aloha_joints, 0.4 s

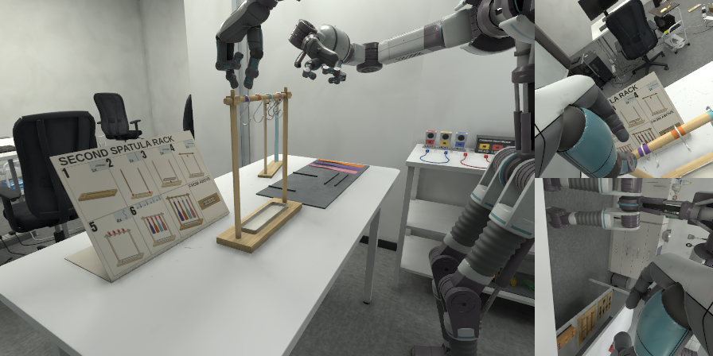R joints 84 40 -73 104 133 -78 -150, 542 39 421, 6 85 -52, -98 -5 -20, 23, tips 24 28 133, 25 88 135, 9 55 92. L joints 97 71 -81 108 73 -62 30, 693 374 419, 0 0 -100, -98 19 0, 7, tips 22 -38 153, 24 -77 155, 8 -54 93. Torso joints 551. Base. Camera 420 1089 420, 27 -91 -30, -96 -28 -1
[1.686, 1.236, -1.419, 1.881, 1.267, -1.078, 0.515, 0.06, 0.022, -0.038, 0.153, 0.024, -0.077, 0.155, 0.008, -0.054, 0.093, 1.471, 0.706, -1.266, 1.811, 2.326, -1.357, -2.625, 0.19, 0.024, 0.028, 0.133, 0.025, 0.088, 0.135, 0.009, 0.055, 0.092, 0.551, 0.000, 0.000, 0.000]

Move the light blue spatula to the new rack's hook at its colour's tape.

[1.686, 1.236, -1.419, 1.881, 1.267, -1.078, 0.515, 0.05, 0.022, -0.039, 0.153, 0.024, -0.077, 0.155, 0.008, -0.055, 0.093, 1.471, 0.706, -1.266, 1.811, 2.326, -1.357, -2.625, 0.93, 0.023, -0.014, 0.152, 0.029, 0.127, 0.154, 0.006, 0.121, 0.156, 0.551, 0.000, 0.000, 0.000]
